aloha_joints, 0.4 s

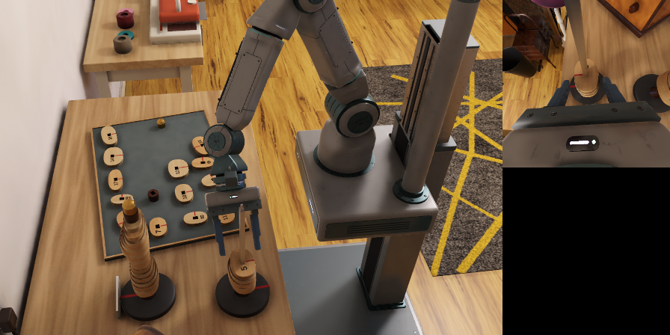R joints -7 20 27 127 66 33 58, 377 350 130, -7 69 -72, 99 11 0, 64. Torso joints 497. Base. Camera 438 1070 1014, -9 -73 -67, -99 11 1
[-0.120, 0.353, 0.473, 2.209, 1.157, 0.574, 1.010, 0.58, 0.497, 0.000, 0.000, 0.000]

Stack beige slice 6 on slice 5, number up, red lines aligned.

[-0.207, 0.260, 0.269, 2.117, 0.399, 0.810, 1.264, 0.55, 0.497, 0.000, 0.000, 0.001]
